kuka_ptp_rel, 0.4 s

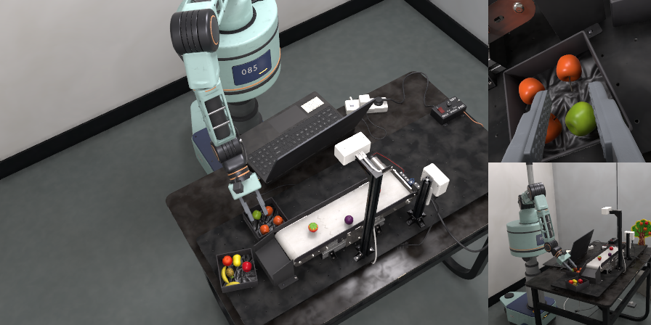R joints 37 70 7 105 149 43 11, 615 -247 36, 78 -2 -63, -18 -96 -20, 34. Torso joints 254. Camera 1394 -576 1460, -55 22 -80, 49 87 -10

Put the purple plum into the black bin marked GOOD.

PTP_REL {A1 -1.09, A2 -5.79, A3 3.16, A4 -3.94, A5 -3.65, A6 -11.22, A7 2.59}
